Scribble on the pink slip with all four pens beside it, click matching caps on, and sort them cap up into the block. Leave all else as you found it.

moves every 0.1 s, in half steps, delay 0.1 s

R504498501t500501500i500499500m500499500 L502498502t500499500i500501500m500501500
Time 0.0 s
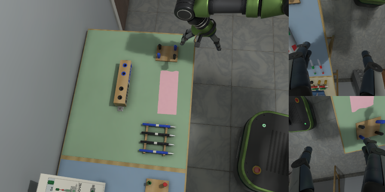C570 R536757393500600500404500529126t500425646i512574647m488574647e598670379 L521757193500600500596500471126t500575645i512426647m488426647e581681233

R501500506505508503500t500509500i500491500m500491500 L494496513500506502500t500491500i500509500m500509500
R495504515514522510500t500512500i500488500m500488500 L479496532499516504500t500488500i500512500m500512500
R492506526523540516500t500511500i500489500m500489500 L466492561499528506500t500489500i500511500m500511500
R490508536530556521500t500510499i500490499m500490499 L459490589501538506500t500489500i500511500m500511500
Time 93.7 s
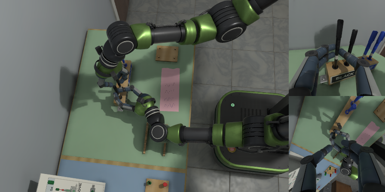C570 R455731345500600500584500554022t500480646i512519647m488519646e550697378 L452763344411502546546500589005t500512645i512490647m488490646e573726294

hold
L504506500
hold
hold
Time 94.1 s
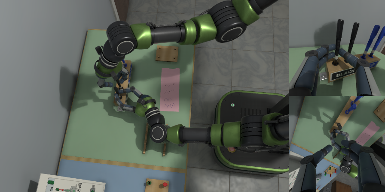C570 R455731345500600500584500554022t500480646i512519647m488519646e550697378 L453766344411502546546500589005t500512645i512490647m488490646e571726294

hold
R512500528t500499500i500501500m500501500 L502498502t500495498i500505498m500505498
R523500558 L504498500t500499500i500501500m500501500
R535500594 L520494492t500501500i500498500m500498500
R545500617m500501500 L540488482i500499500m500499500
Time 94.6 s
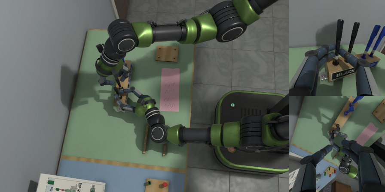C570 R456731350500600500584500554023t500479646i512520647m488519646e552701382 L453766344411502546546499589007t500513646i512489647m488489647e572726294

R552502635 L562476467t500501500i500499500m500499500
R556502643 L573458453t500504500i500495500m500496500
R556502645 L577440441t500513500i500487500m500487500
R560502645t500496500i500504500m500504500 L575428435t500521500i500479500m500479500
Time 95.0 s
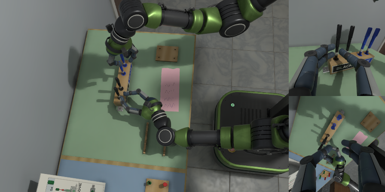C570 R464731371500600500584500554024t500479646i512520647m488520647e560710392 L462762338411503546546500589012t500515645i512486647m488486646e587731291

R571506635t500488500i500512500m500512500 L567426437t500526500i500475499m500474500
R589510621t500480500i500520500m500520500 L557432443i500480499m500480500
R613516595t500481500i500519500m500519500 L546444455t500511500
R629518569 L534458468
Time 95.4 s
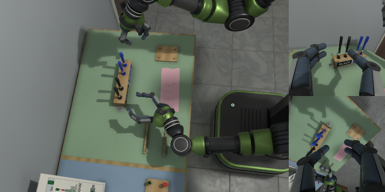C570 R477732393500600500584500554052t500465646i512534647m488534647e570718401 L472750328411503546546500589064t500541646i512460647m488461647e600733289

R629520545 L522474480t500502500i500498500
R614518529
R590514519 Lm500499500
R564510511
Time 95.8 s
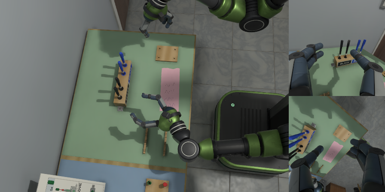C570 R497735401499600500584500554069t500456646i512542647m488542647e586726403 L476746325411503546546500589069t500544646i512457646m488458647e603733289

R540506508
hold
hold
hold
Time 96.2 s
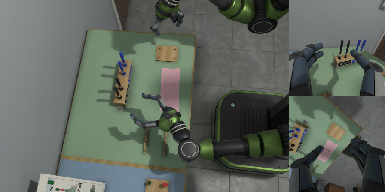C570 R503737402500600500584500554070t500456646i512542647m488542647e590727403 L476746325411502546546500589070t500544646i512457646m488457647e603733289

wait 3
R502498498
R500498498 L502498498
hold
hold
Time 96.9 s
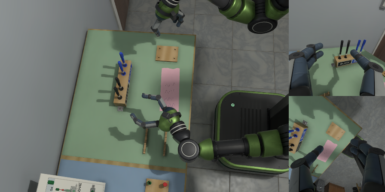C570 R503737402500600500584500554070t500456646i512542647m488542647e590727403 L476746325411502546546500589070t500544646i512457646m488457647e603733289

hold
hold
hold
hold
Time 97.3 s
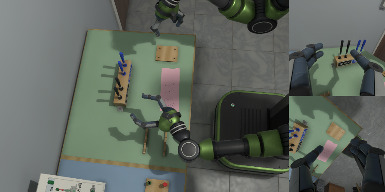C570 R503737402500600500584500554070t500456646i512542647m488542647e590727403 L476746325411502546546500589070t500544646i512457646m488457647e603733289

hold
hold
hold
hold
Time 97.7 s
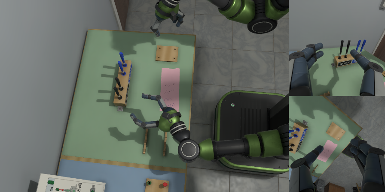C570 R503737402500600500584500554070t500456646i512542647m488542647e590727403 L476746325411502546546500589070t500544646i512457646m488457647e603733289

done
